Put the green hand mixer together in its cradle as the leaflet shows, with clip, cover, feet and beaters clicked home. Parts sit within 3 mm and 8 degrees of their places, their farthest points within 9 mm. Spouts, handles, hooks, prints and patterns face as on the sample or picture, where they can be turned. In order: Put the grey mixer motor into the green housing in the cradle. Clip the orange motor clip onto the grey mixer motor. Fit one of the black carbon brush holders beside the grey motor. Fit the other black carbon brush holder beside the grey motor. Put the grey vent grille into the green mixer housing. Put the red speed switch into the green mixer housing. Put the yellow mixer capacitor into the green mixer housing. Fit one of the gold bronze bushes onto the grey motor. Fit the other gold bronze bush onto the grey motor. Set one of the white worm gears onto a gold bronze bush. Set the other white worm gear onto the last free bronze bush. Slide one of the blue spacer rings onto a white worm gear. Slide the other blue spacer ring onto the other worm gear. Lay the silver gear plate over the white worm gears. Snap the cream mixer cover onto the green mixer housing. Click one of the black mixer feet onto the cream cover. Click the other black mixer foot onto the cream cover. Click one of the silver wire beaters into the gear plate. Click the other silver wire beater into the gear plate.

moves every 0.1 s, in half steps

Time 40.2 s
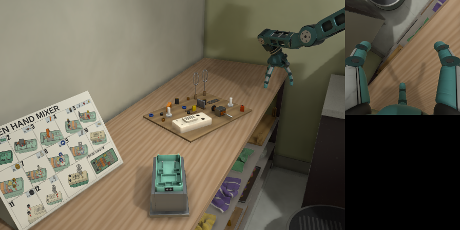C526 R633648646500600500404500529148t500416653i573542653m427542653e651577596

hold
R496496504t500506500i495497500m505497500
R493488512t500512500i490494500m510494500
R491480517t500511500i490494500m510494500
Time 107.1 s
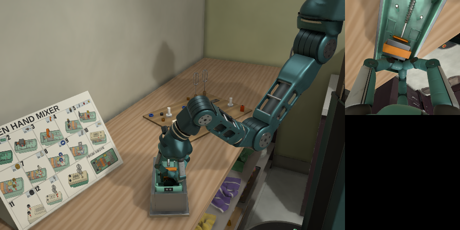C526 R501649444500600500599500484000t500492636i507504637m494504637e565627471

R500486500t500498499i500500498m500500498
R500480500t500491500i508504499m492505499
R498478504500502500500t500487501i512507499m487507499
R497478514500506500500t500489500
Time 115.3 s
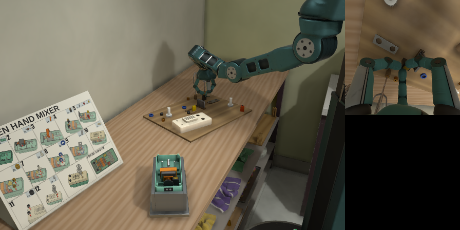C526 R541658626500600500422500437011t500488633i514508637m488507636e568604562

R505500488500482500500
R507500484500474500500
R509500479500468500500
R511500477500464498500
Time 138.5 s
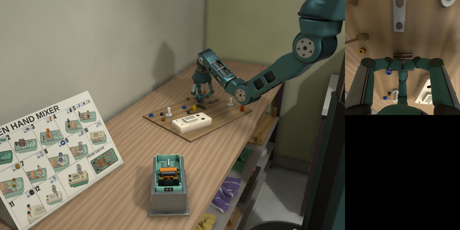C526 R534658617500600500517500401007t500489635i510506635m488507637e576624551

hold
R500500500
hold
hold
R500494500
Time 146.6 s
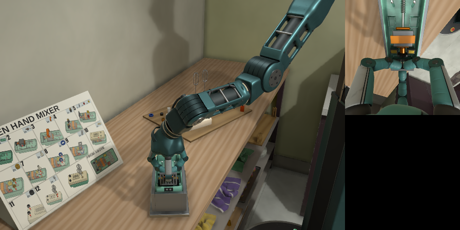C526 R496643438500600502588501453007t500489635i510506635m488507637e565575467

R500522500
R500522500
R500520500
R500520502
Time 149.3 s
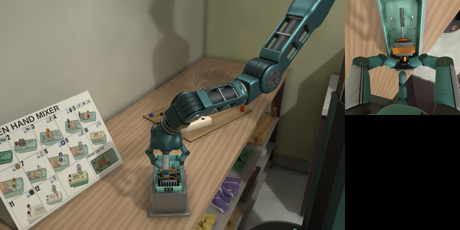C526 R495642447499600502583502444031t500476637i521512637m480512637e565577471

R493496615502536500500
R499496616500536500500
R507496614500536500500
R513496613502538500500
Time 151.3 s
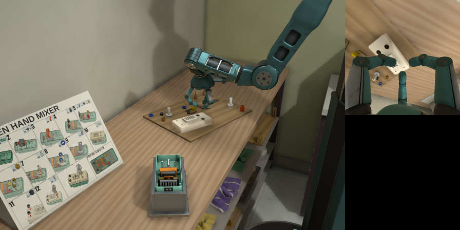C526 R532642558500600503442502419031t500476637i521512637m479512637e582592516

R568508590502556502500
R572510588502558502500
R576510585502556502500
R579512583502556500500
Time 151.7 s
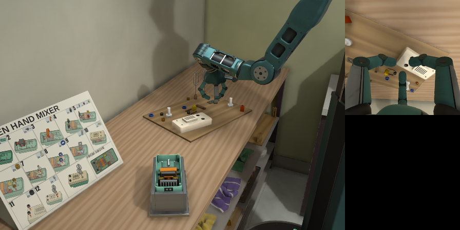C526 R546644577499600504414502449031t500476637i521512637m479512637e584591525

R581514579502556500500
R583514577502556502500
R589516572502556502500
R590516566502556502500
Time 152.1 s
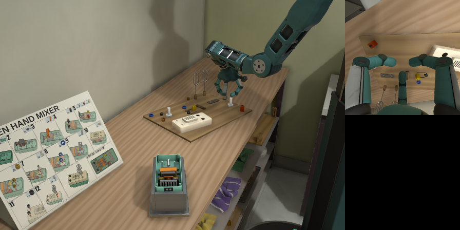C526 R564647593500600505401501487031t500476637i521512637m479512637e587588536

R596518560502556500500
R596520552502554500500
R582526533502542500500
R561532516502530500500
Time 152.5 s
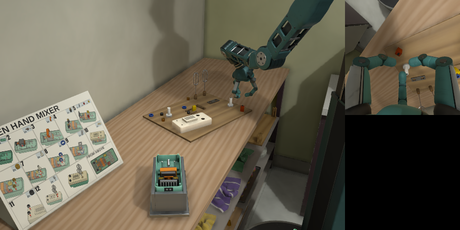C526 R583652604501600505403500524031t500476637i521512637m479512637e593585545

R534536504502516500500
R510532499
R500522496
R498508498
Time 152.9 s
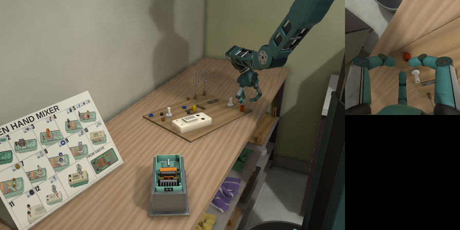C526 R588658604502600506405500531031t500476637i521512637m479512637e595585547

hold
hold
R500508500
R500516500
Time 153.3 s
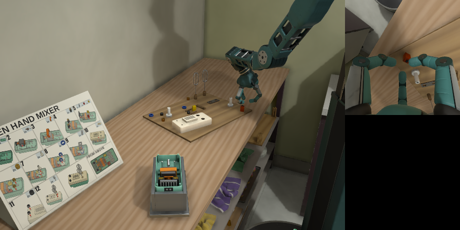C526 R588659604502600506405500531031t500476637i521512637m479512637e595585547

R500524500500502500500
R500526500
R500526500
R500520500t500503500i497498500m503498500
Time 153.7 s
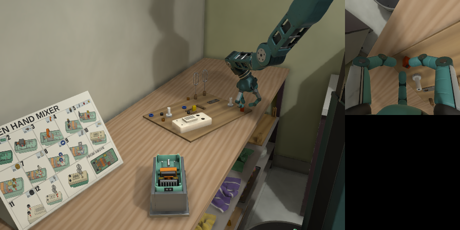C526 R588664604502600506405500532031t500476637i521512637m479512637e594583549

R500514500t500505500i495497500m505497500
R500508498t500505500
Rt500504500i495497500m505497500
Rt500504500i495497500m505497500
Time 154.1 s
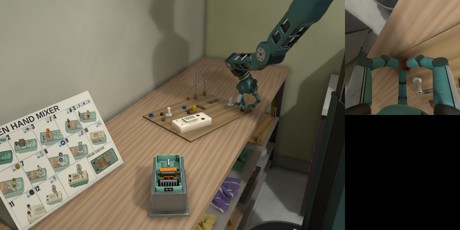C526 R588666604502600506405500532019t500482637i515509637m485509637e594583550

Rt500504500
Rt500500499i498499498m502499498
Rt500500498i495497496m505497496
R502500500t500502497i493496494m507496494
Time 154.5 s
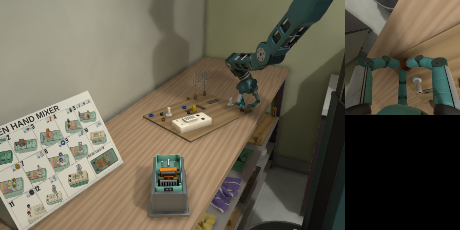C526 R588666604502600506405500532017t500484636i515509637m485509637e594583550

R500486500i492495494m508495494
R500474500
R500466500
R500468500
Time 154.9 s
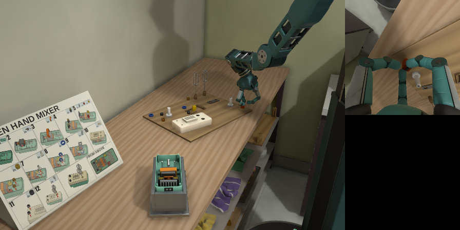C526 R588661604502600506405500532016t500486634i515509637m485509637e595584548

R500480500
hold
hold
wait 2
R500488500
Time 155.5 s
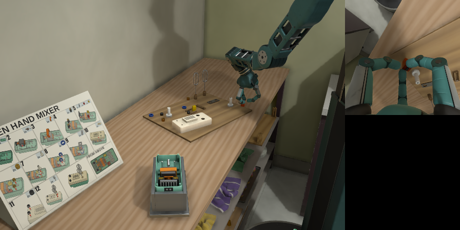C526 R588659604502600506405500532016t500486634i515509637m485509637e595585547

R500476500
R496470500500498500500
R486468499500496500500
R451472493500486498500
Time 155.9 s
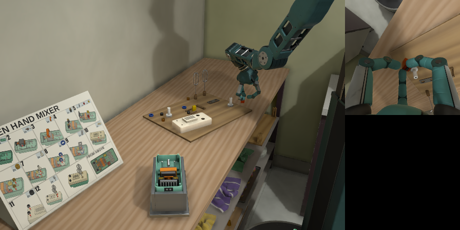C526 R586653604501600506405499530016t500486634i515509637m485509637e595586546

R417478483498474498500
R398484472498468500500
R396488465498466500500
R397490459498466500500
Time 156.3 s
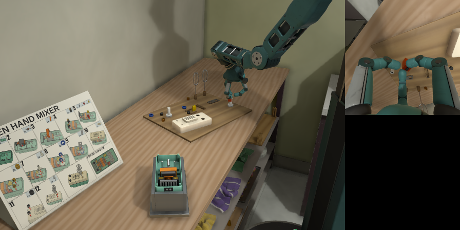C526 R568650599501600505401501510016t500486634i515509637m485509637e586584543

R401490454498466500500
R404490448498466502500
R408492444498466502500
R410492438500466500500
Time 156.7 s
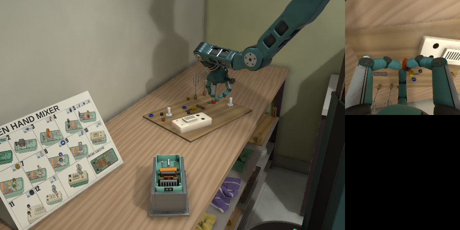C526 R550648590500600505401501488016t500486634i515509637m485509637e577583538

R413492431500468500500
R417490425498468500500
R423490423498468502500
R427490419498466502500
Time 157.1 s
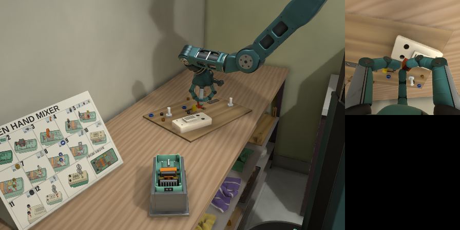C526 R530646573499600504407501462016t500486634i515509637m485509637e570583530

R432492416498466502500
R434492412500466500500
R438492408500468500500
R444492405498468500500
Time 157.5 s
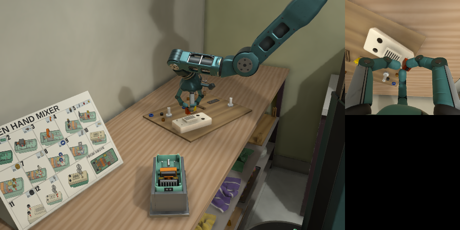C526 R516644555498600504419501441016t500486634i515509637m485509637e565582520

R448490403498468502500
R454490403500468502500
R460492400500468502500
R463492396498468500500
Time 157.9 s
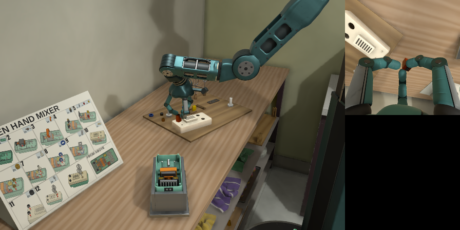C526 R506642534497600503435500424016t500486634i515509637m485509637e562582510

R467492394498466500500
R473492394500468502500
R477492393500468502500
R483490391500468500500
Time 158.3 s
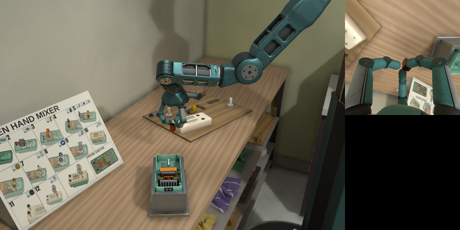C526 R500641512496600502454500411016t500486634i515509637m485509637e560581499

R487490391498468500500
R493490390498468502500
R499490392500468502500
R505492391500468502500
